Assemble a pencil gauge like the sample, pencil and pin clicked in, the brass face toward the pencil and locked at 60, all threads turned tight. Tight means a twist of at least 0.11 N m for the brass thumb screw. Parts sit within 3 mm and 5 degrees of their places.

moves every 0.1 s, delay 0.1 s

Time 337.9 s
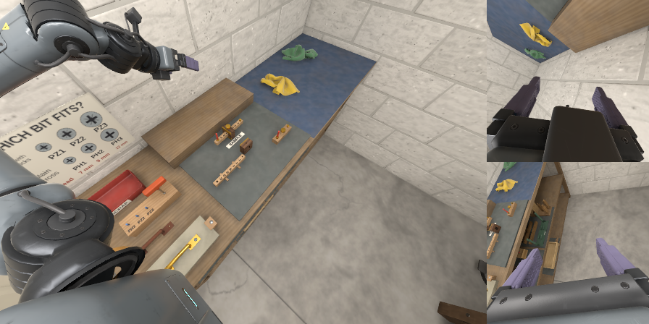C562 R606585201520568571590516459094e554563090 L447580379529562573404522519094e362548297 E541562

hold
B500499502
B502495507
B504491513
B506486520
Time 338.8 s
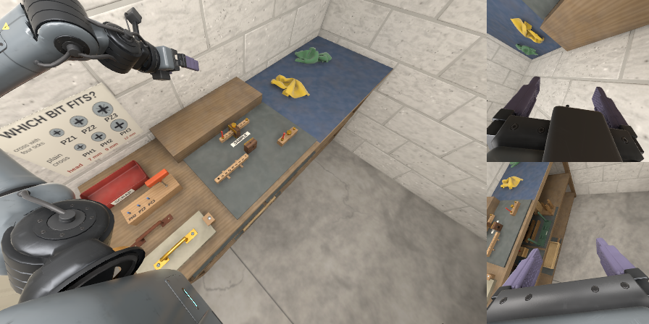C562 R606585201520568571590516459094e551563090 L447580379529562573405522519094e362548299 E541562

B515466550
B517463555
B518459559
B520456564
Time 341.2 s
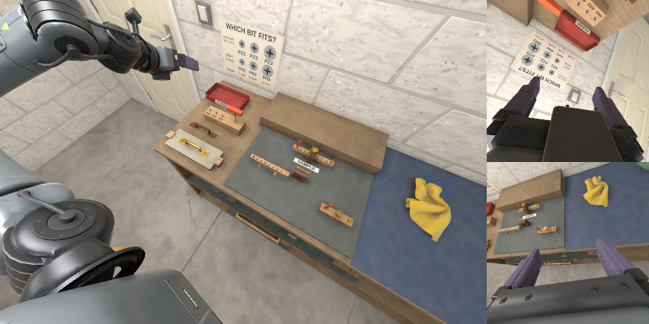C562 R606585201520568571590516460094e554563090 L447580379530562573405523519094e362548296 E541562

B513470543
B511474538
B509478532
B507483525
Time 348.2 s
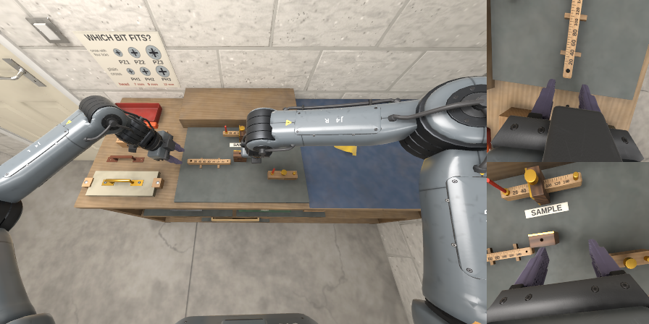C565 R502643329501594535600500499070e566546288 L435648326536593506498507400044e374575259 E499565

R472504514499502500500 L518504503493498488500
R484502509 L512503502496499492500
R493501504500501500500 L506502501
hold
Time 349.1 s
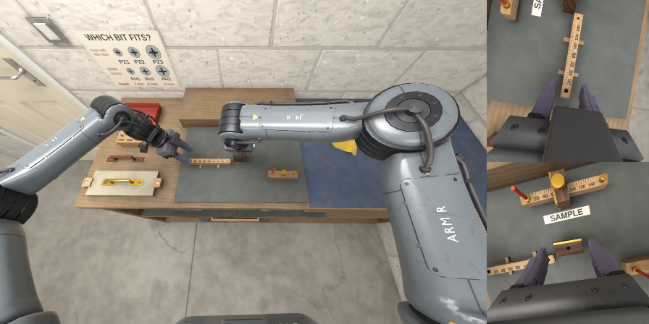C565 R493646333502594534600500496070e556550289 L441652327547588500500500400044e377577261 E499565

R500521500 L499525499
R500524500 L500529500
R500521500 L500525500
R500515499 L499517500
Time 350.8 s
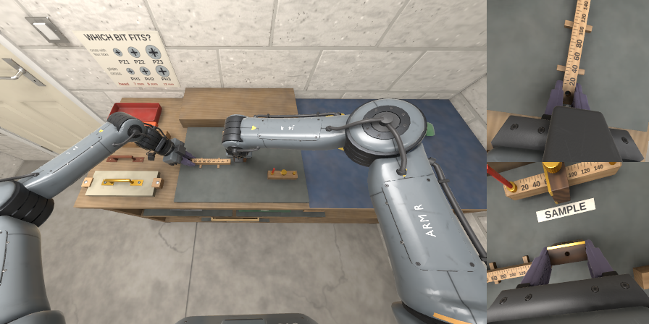C565 R493656333500594534600500497057e555556290 L440664327547588500501500400019e378583262 E499565

R500494491500486500500 L500491499
R500498486500480500500 L500490497
R501500483500476500500 L501492492
R501500481500475500500e519491498 L502495486
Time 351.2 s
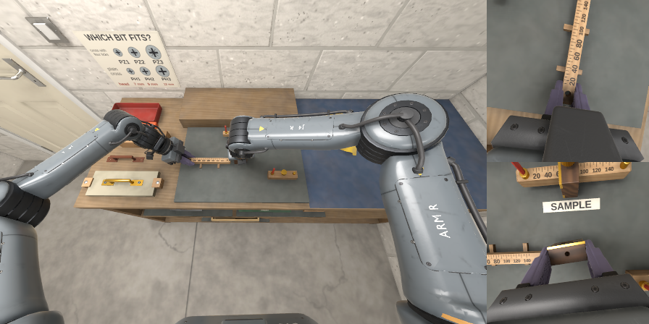C565 R494654327491594533596500526057e563553289 L441660325547588500501500400019e377581260 E499565

R500500481500474500500e518489497 L502498481
R500500481500474500500 L502500479
R501500481500474500500 L502501477
R502500481500475500500 L502500477
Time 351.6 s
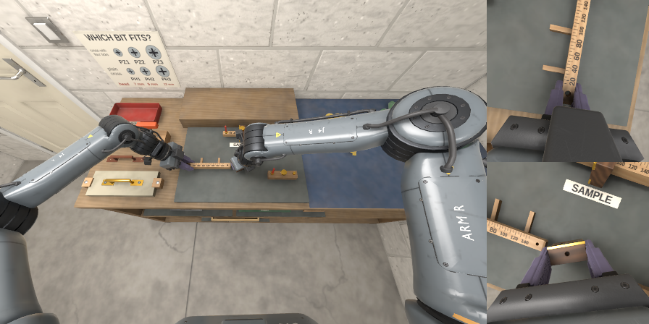C565 R494655320480594528582500558057e570550288 L441659317547588500501500400019e371582254 E499565

R501500481500475500500 L502500477
R501500480500474500500 L502500477500501499500
R502500480499474500500 L502500477
R502500480499474500500 L502501478
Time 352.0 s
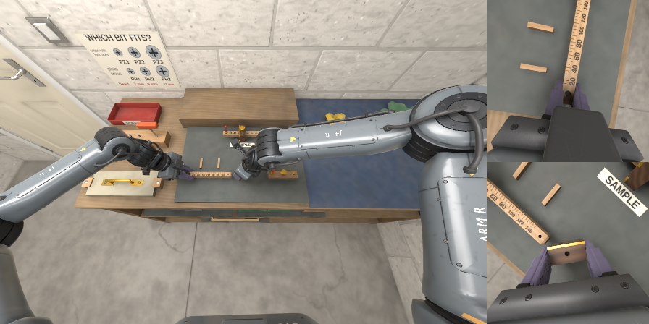C565 R494655311471594518553500585057e576548287 L442660307547588500500500400019e367582248 E499565

R502499481500474500500e507493497 L503501481
R502500481500475500500e505492497 L504501484
R502500482500477500500e503495498 L506502490e498498498
R502501485500481500500e501497499 L508503495
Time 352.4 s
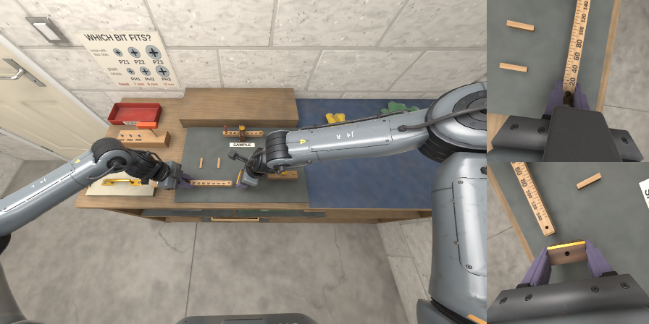C565 R495655301466594504512500599057e579545286 L444660299547588500500500400019e365582244 E499565

R501504491500488500500e500499500 L507502500
R500507495500494500500 L505502500
R500505498 L503501500
hold
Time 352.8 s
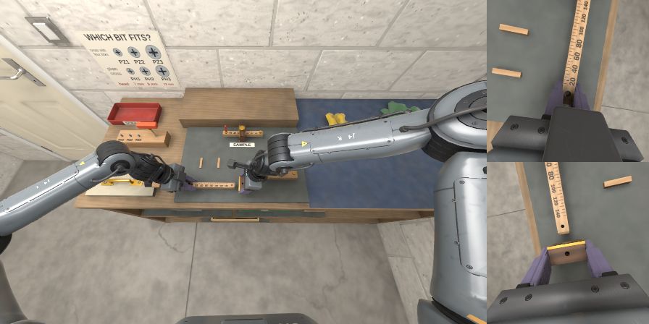C565 R496656298466594500500500600057e578546286 L447661298547588500500500400019e365582245 E499565

R500500501500500500500
hold
L500500500
L505500499500499500500
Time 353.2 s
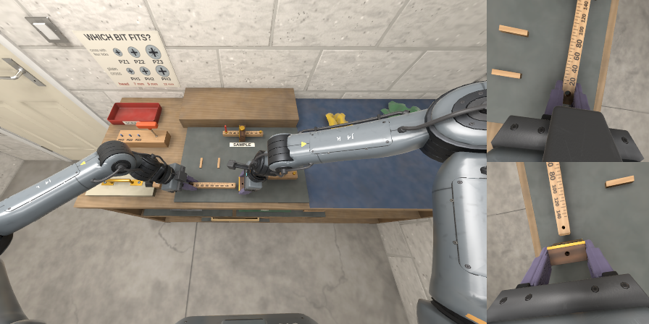C565 R496656298466594500500500600057e578546286 L447661298547588500500500400019e365582246 E499565

L511500499501499501500
L514500499
L515500500
L522500500
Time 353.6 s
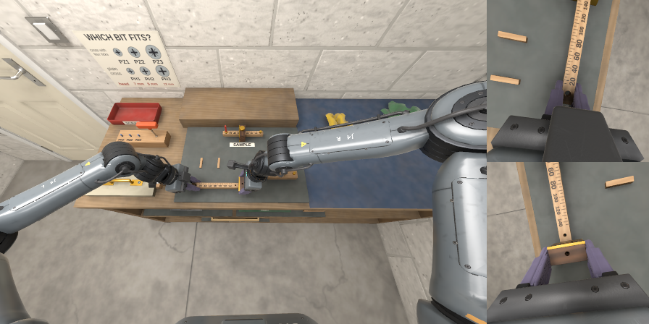C565 R496656299466594500500500600057e578546286 L452661298546589501501501400019e367584248 E499565

L530501500
L536500500
L538500500
L537500500
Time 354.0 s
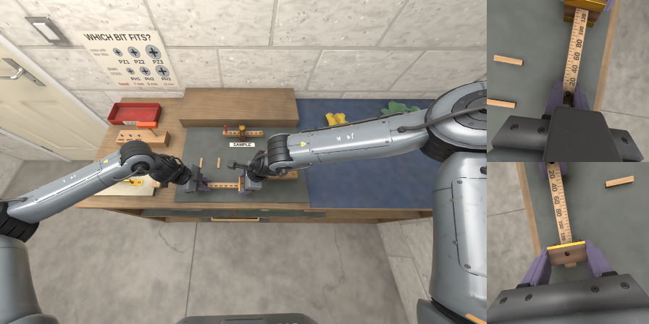C565 R496656299466594500500500600057e578546286 L465661298546589501501501400019e375587257 E499565

L531500500
L523500500e514503512
L515501499e509500508
L507501500
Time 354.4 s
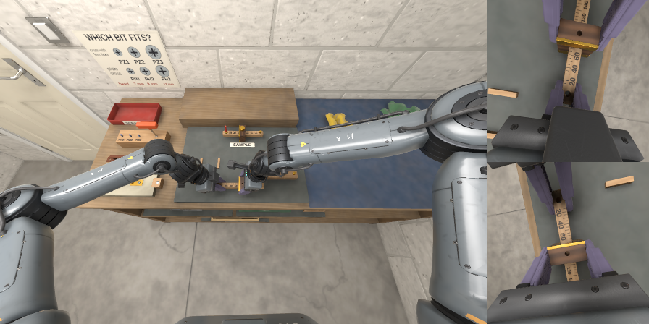C565 R496657299466594500500500600057e578546286 L478662298546589501501501400019e382589263 E499565

hold
R500500500
hold
R500500500500500500519
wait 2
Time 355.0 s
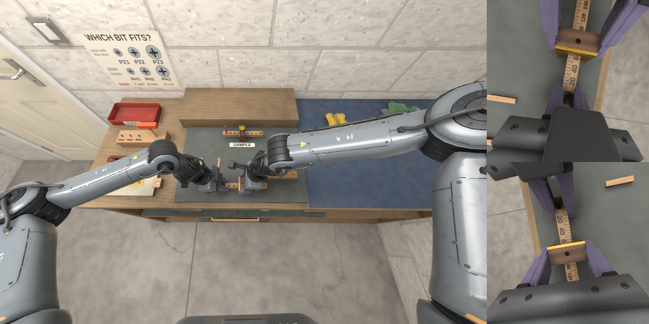C565 R496657299466594500500500600057e578546286 L479662298547588501501501400019e382589263 E499565

hold
hold
hold
R500499500
R500492500
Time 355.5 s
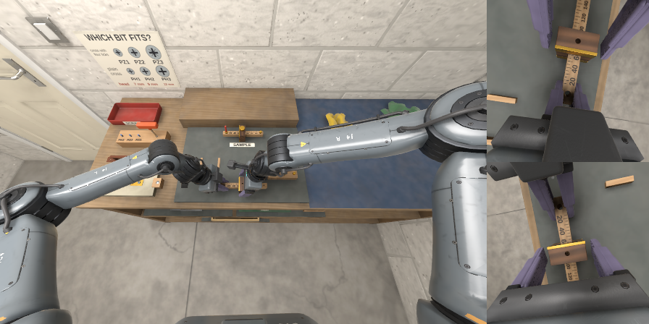C565 R496657299466594500500500600076e578546286 L479662298547588501501501400019e382589263 E499565

R501484500500500500466
R506475502500500499500
R513470504500500497500
R527478509500500494500
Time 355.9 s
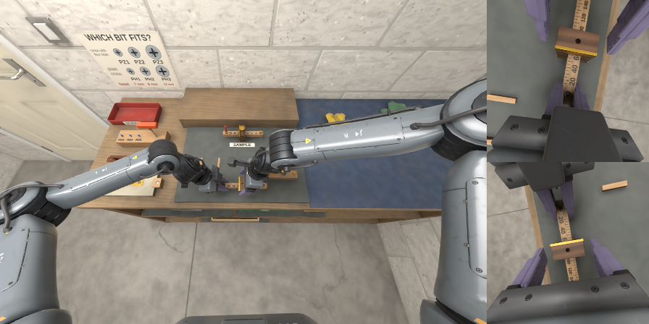C565 R498646300468595500500499600065e581539283 L479662298547588501501501400019e382589263 E499565

R542492512499500490500
R549498514499500488500e517497493
R549498515500500488500e520506495
R549498515500500489500e517504495
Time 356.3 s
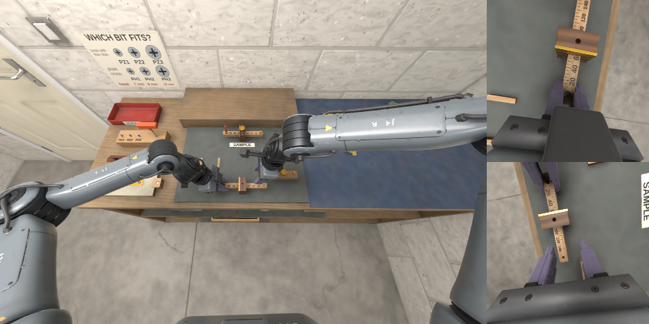C565 R518643306483599500500500600042e589536280 L479661298547588501501501400019e382589263 E499565

R547499515500500489500e514504496
R542507513500500489500e508507499
R534517510500500491500e505514503
R520525506500500495500e503522506
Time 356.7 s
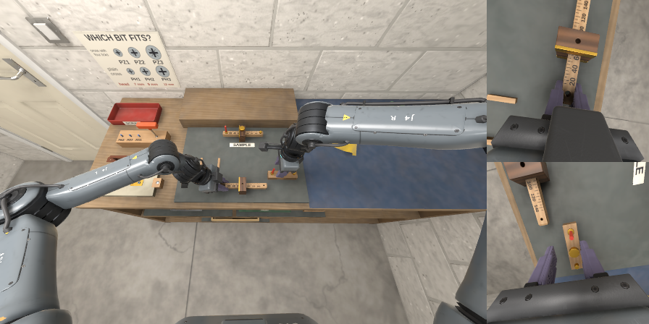C565 R537647311498600500500500600042e594540279 L479662298547588501501501400019e382589263 E499565

R507529502e500523507
R501524500
R499516499
R499508500
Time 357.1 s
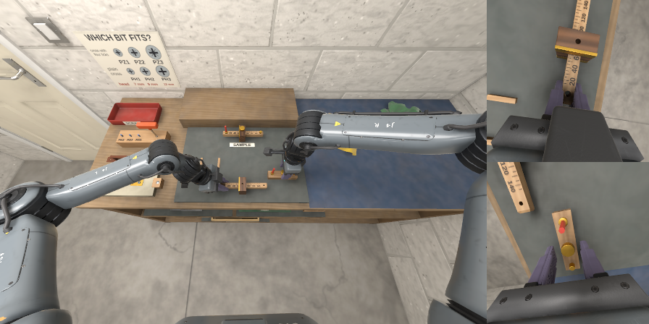C565 R539656312500600500500500600042e593548281 L479662298547588501501501400019e382589263 E499565

hold
R500500500
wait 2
R501500500
R501500500500500499468
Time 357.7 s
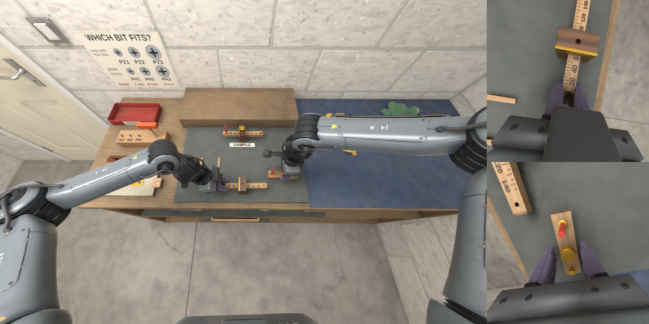C565 R539658312500600500500500600042e593548281 L479662298547588501501501400019e382589263 E499565

R501500500
hold
hold
hold
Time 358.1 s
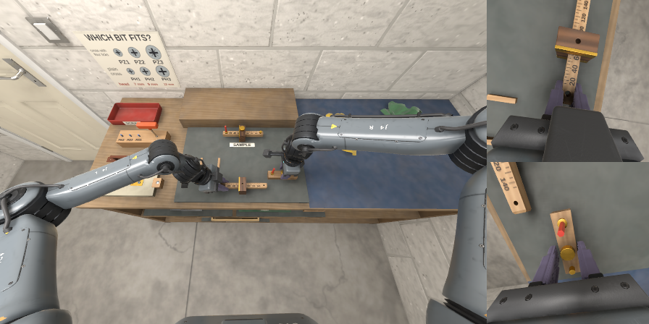C565 R539658312500600500500500600023e593548281 L479662298547588501501501400019e382589263 E499565

hold
R500498500
R500491500
R499482500
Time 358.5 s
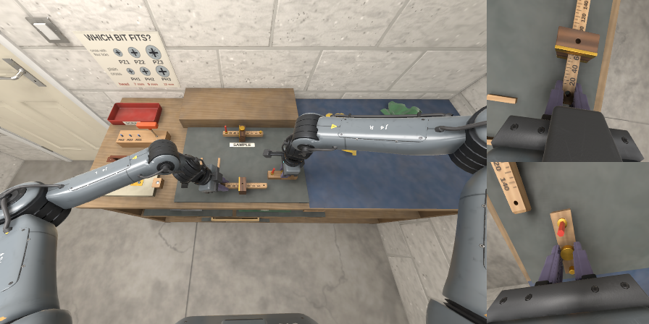C565 R539657312500600500500500600022e593547281 L479662298547588501501501400019e382589263 E499565

R496472499500496500500
R491468497500491500500
R477477493500478500500
R463491488499464500500
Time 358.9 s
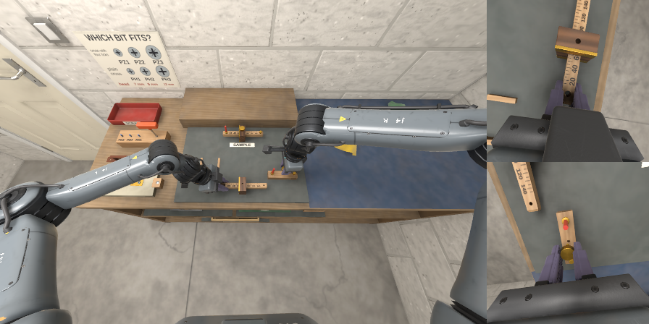C565 R534644310500600500482500598022e591540280 L479662298547588501501501400019e382589263 E499565

R456499486499458500500
R456500487500458500500e462489508
R456500487500458501500
R457500486500459500500
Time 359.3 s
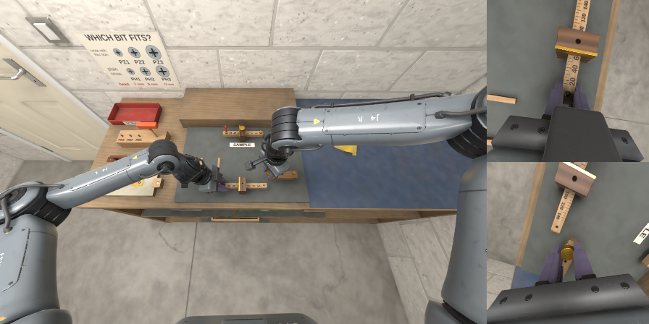C565 R514644304500600500426500568022e575536284 L479662298547588501501501400019e382589263 E499565

R459500487500461500500
R462500489500463501500
R472500491500472501500
R482499494500482500500
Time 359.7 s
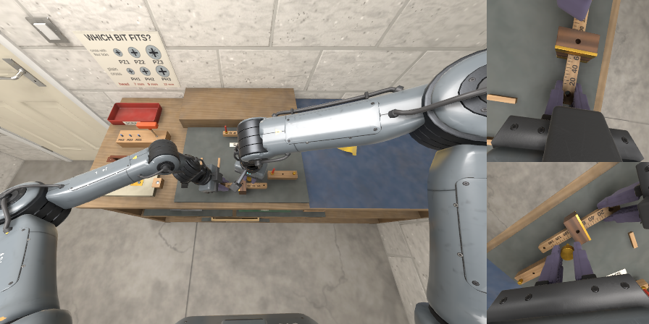C565 R498644299500600500402500521022e560534284 L479662298547588501501501400019e382589263 E499565

R491499497500491500500
hold
hold
hold
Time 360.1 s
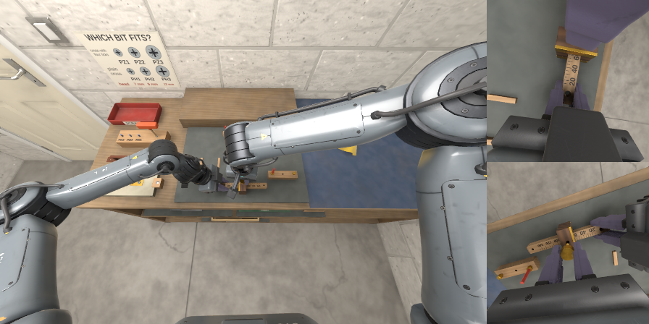C565 R496644298500600500401500512022e557533284 L479662298547588501501501400019e382589263 E499565

R500505501500500501500
R500510501
R500510501500500501500
R500508500
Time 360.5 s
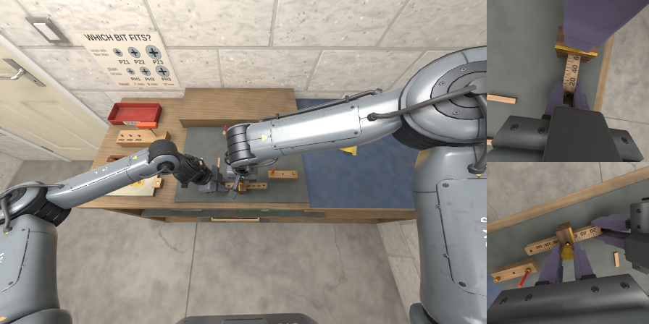C565 R496648299499600500401499512022e558536285 L479662298547588501501501400019e382589263 E499565

R500509500
R500510500
R500507500
hold
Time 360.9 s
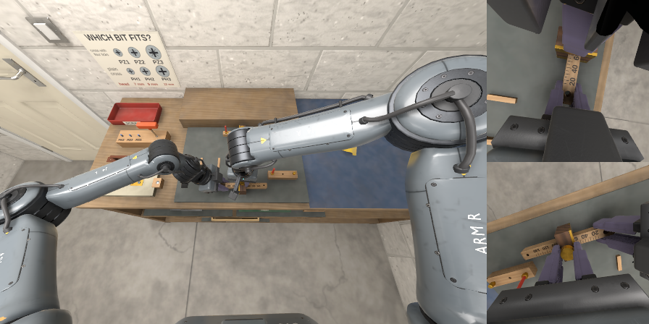C565 R496651299499600500401499512022e557538286 L479662298547588501501501400019e382589263 E499565

R500501500
hold
R500501500500502500500
R500501500500514500500
R500501500500528500500
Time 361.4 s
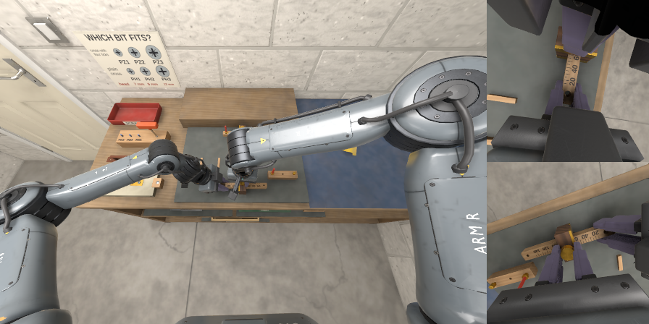C565 R496651299499600500404499527022e557539286 L479662298547588501501501400019e382589263 E499565

R500501500501542500500
R500501500501553500500
R500501500500558500500e506514504
R500501500500559501500
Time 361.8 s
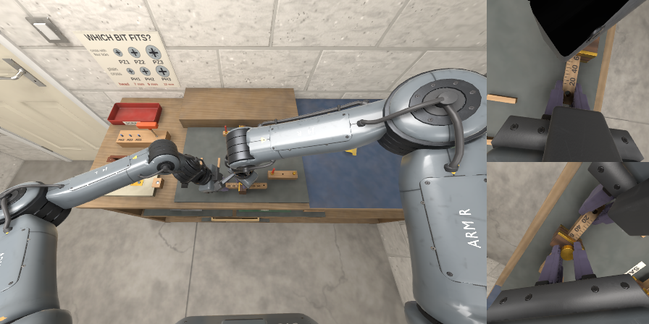C565 R496651299500600501442499582022e560544288 L479662298547588501501501400019e382589263 E499565

R500501500500559500500
R500501500500559500500
R500501500501559500500
R500501500500559500500e503512502
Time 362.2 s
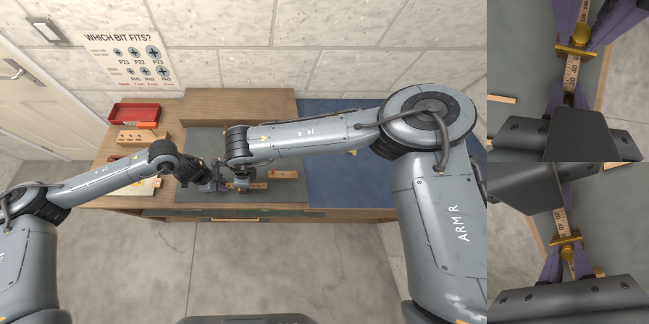C565 R496651299501600501527498596022e562551289 L479662298547588501501501400019e382589263 E499565

R500501501500559500500e498501500
R500501500501559500500
R500501500501559500500e498500500
R500501501500559500500e499499500
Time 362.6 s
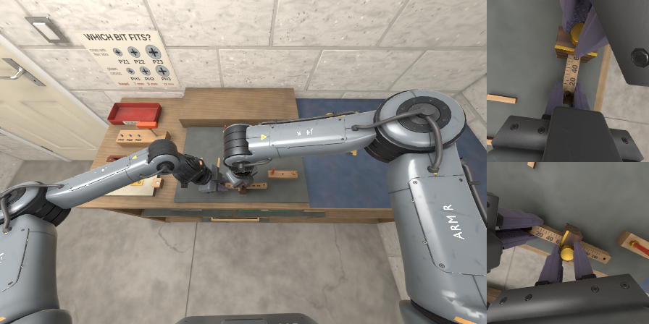C565 R496651298501600500596499528022e562552289 L479661298547588501501501400019e382589263 E499565

R500501501500558500500e499499500
R500501500500558500500e501501500
R500501500500558500500e500501500
R500501500500558500500e501502500
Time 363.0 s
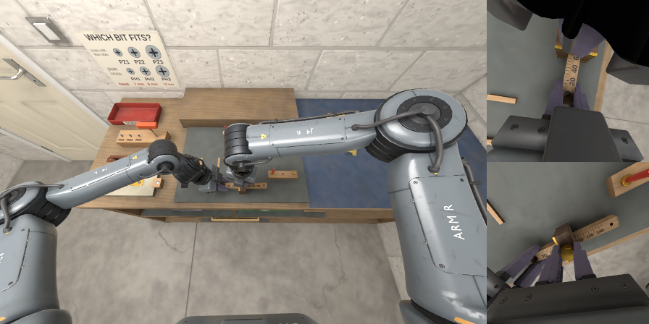C565 R496651298501600499588499453022e562552289 L479661298547588501501501400019e382589263 E499565

R500501500500559500500e502502500
R501501500500559500500e502502500
R500501500500558500500
R500501500499558500500e501501500
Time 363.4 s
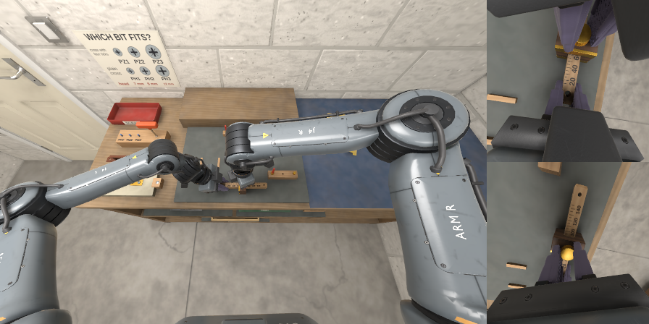C565 R496650299500600499518499402022e563553289 L479661298547588501501501400019e382589263 E499565

R500501500499558500500
R500501500500558500500e500500500
R500501500500558500500
R500501500499556500510e504509501
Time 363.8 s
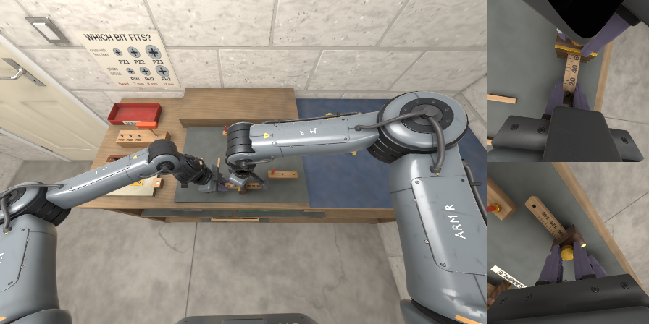C565 R496651299499600499427499431022e564554289 L479662298547588501501501400019e382589263 E499565

R500501500499547500500
R500501500500533500500
R500501499500506500500
R500501499500479500500e500494500
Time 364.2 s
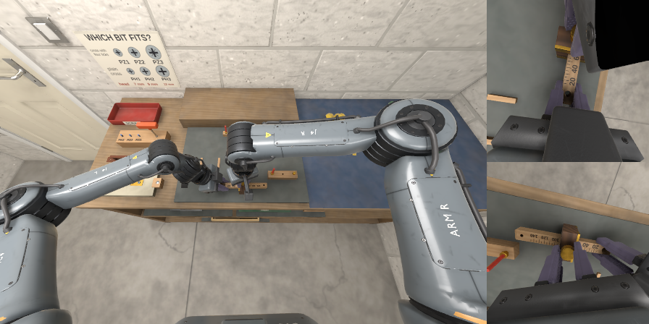C565 R496651299499600500408499460032e565557290 L479662298547588501501501400019e382589263 E499565

R500500500500459500500
R500500500500447500500e494485498
R501500500500442500500
R501499499500441500500
